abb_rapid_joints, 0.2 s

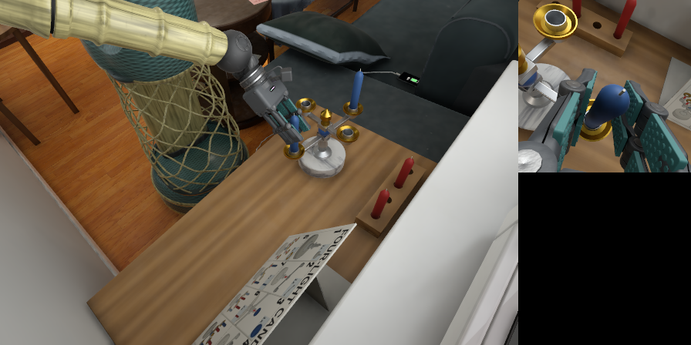R joints 121 24 52 119 54 47 94, 746 38 214, 63 22 -74, 35 -94 1, 28. Torso joints 579. Base. Camera 1131 -318 752, -51 32 -80, 62 78 -9
MoveAbsJ [121.2,24.4,51.8,119.0,53.9,47.0,93.6], vmax, fine, tool0;
g_MoveTo 28.5;
Set_torso [579.4];
Set_base [0.0,0.0,0.0];

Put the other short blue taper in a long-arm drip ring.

g_MoveTo 36.7;
Set_base [0.1,0.0,0.0];
